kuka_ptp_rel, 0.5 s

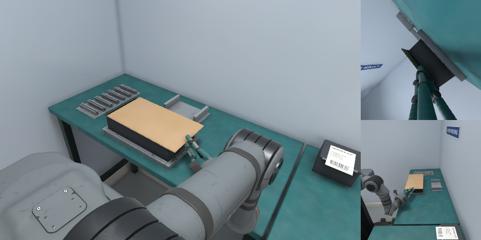R joints 95 -91 96 80 81 108 -120, 527 77 85, 50 87 2, 0 2 -100, 7. Torso joints 798. Base. Camera -7 -240 613, 68 45 -58, 57 -82 4

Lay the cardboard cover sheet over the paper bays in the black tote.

PTP_REL {A1 -0.22, A2 0.20, A3 0.33, A4 -0.39, A5 -0.03, A6 0.02, A7 0.05}
GRIP(25.7)
